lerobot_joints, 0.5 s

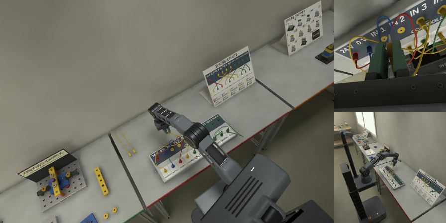R joints -10 59 53 -2 86 -152, 605 85 151, -31 -9 -95, -28 -94 18, 12. Torso joints 581. Base. Camera -36 319 1287, 55 -22 -81, -54 -83 -13
{"j1.pos": -9.5, "j2.pos": 59.2, "j3.pos": 53.4, "j4.pos": -1.9, "j5.pos": 86.2, "j6.pos": -152.3, "grip.pos": 13, "t1.pos": 581.4, "forward.pos": 0.0, "left.pos": 0.0, "turn_left.pos": 0.0}

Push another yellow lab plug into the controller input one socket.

{"j1.pos": -9.4, "j2.pos": 62.0, "j3.pos": 62.0, "j4.pos": 10.0, "j5.pos": 88.2, "j6.pos": -163.6, "grip.pos": 0, "t1.pos": 581.4, "forward.pos": 0.0, "left.pos": 0.0, "turn_left.pos": 0.0}
